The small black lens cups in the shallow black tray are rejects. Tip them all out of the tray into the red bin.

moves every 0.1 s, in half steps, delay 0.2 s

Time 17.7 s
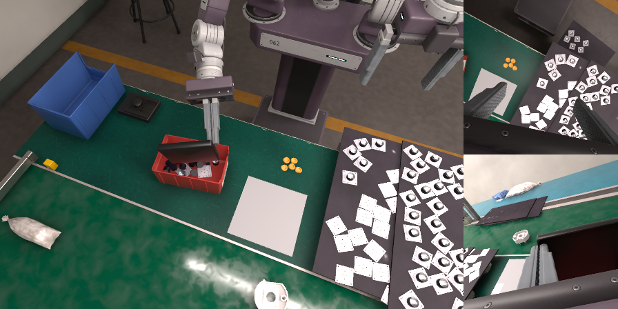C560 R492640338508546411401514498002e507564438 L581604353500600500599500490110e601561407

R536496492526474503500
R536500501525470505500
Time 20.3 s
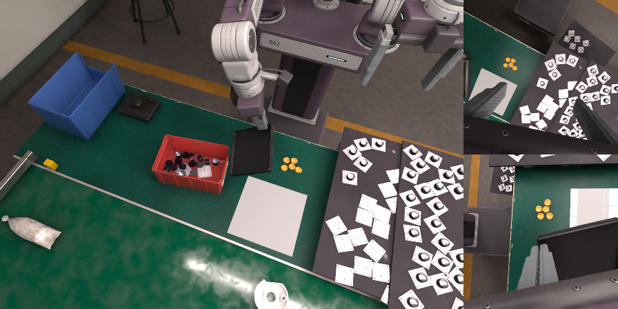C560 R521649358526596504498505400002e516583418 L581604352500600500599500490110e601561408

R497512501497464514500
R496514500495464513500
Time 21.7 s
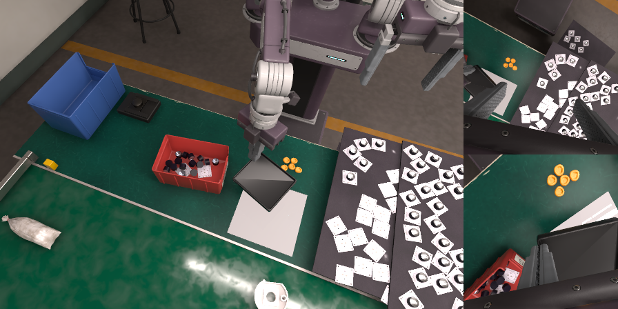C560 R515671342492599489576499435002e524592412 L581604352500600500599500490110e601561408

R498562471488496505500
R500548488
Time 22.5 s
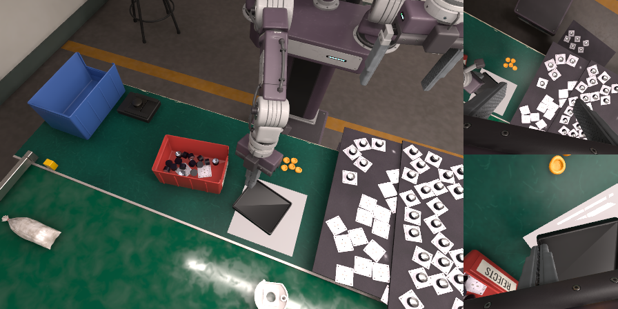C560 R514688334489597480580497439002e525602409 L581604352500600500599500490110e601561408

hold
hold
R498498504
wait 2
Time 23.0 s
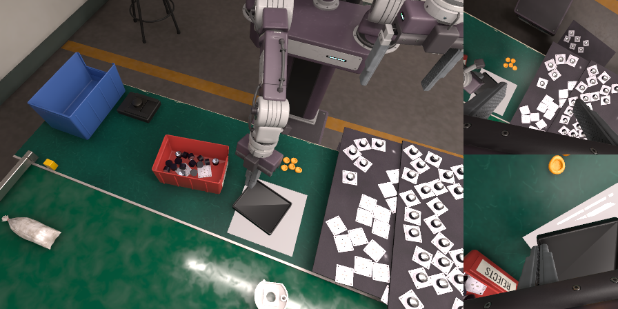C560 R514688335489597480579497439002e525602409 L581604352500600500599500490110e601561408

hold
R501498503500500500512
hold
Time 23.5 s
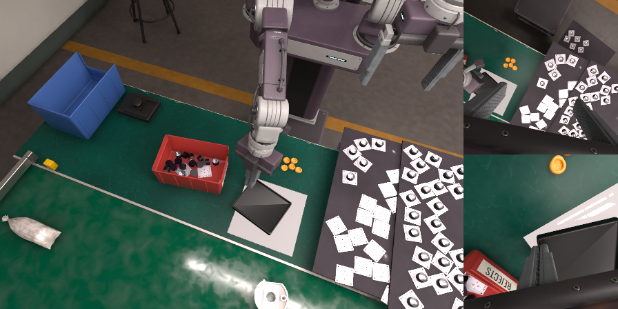C560 R514688335489597481579497439014e524602409 L581604352500600500599500490110e601561408

R498490504
R500474504
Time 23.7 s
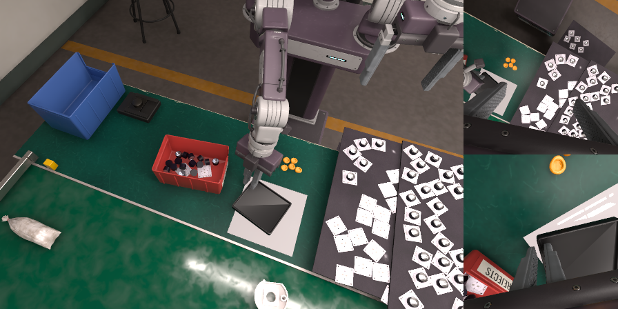C560 R514688335489597481579497439014e524602409 L581604352500600500599500490110e601561408

R501458507
R501444514
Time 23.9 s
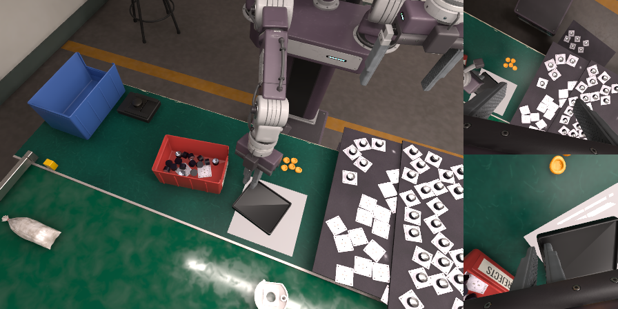C560 R514685335489597480579497439014e524600409 L581604352500600500599500490110e601561408

R503434524500500500540
R503432536500500500540
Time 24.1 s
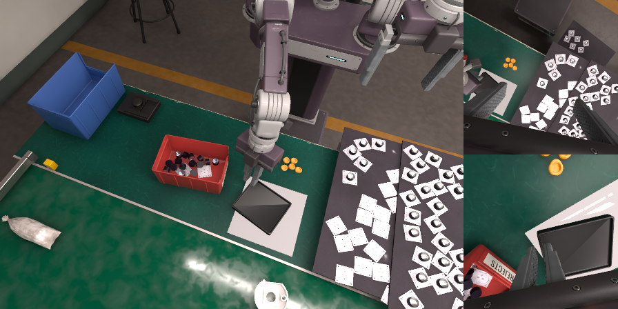C560 R514680336489597480579497439014e525596411 L581604352500600500599500490110e601561408

R504436543500500500540
R504442548502500501531
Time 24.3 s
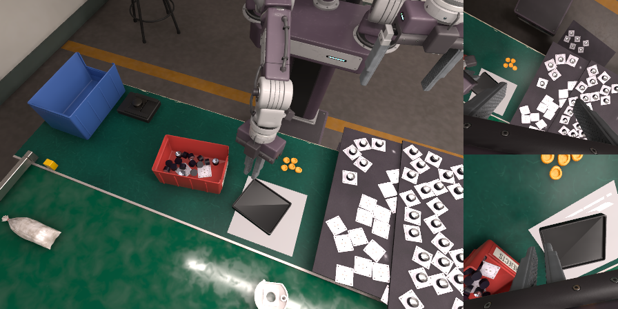C560 R515673339489597480580496439029e525588414 L581604352500600500599500490110e601561408

R504452548
R503464540
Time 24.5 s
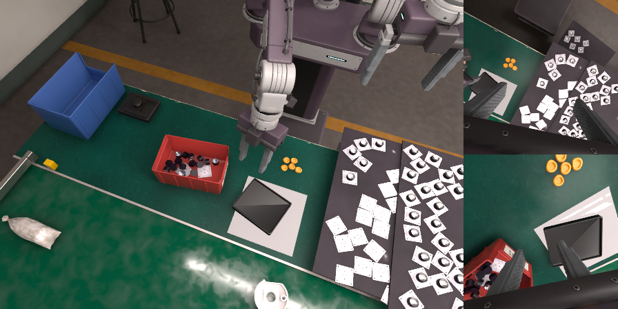C560 R515666344489597480580497440054e525581419 L581604352500600500599501490110e601561408

R502476529
hold
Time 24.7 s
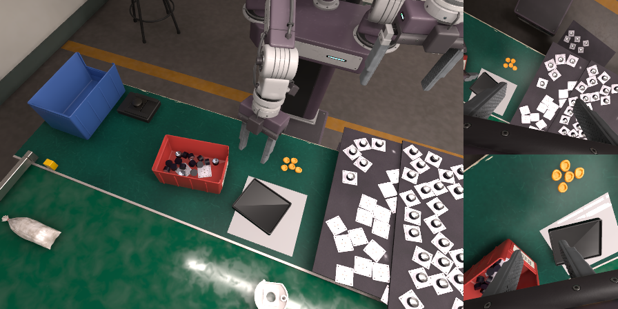C560 R515662348489597480580497440060e525576422 L581604352499600500599501490110e601561407

hold
hold
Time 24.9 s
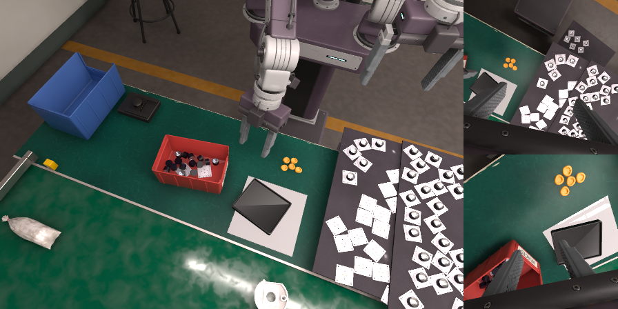C560 R516661350489597480580497440060e526574423 L581604353500600500599500490110e601561407

hold
hold
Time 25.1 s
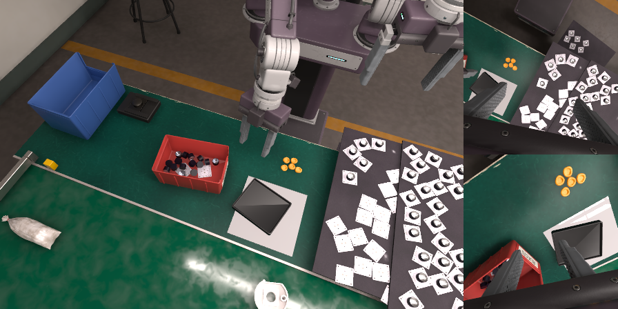C560 R515661350489597481580497439060e526574423 L581604352500600500599500490110e601561407

hold
hold
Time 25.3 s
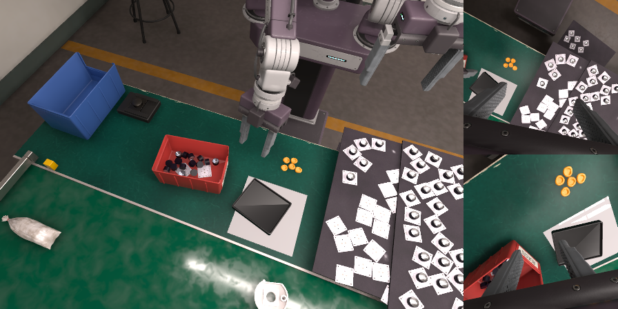C560 R515661350489597481580497439060e526574423 L581604352500600500599500490110e601561408

hold
hold
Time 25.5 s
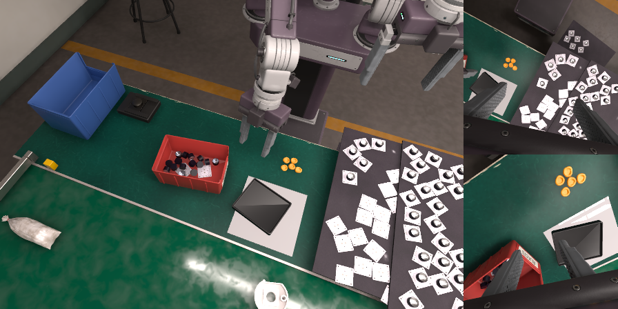C560 R515661350489597481580497439060e526574423 L581604352500600500599500490110e601561408

hold
hold
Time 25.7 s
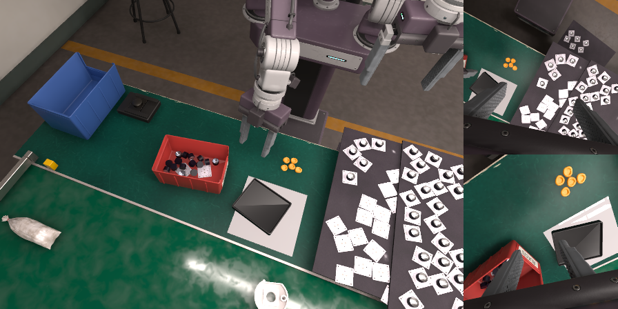C560 R515661350489597481580497439060e526574423 L581604352500600500599500490110e601561408

hold
hold
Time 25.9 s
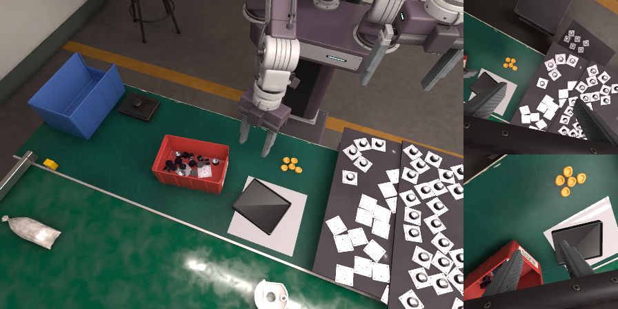C560 R515661350489597481580497439060e526574423 L581604352500600500599500490110e601561408

done
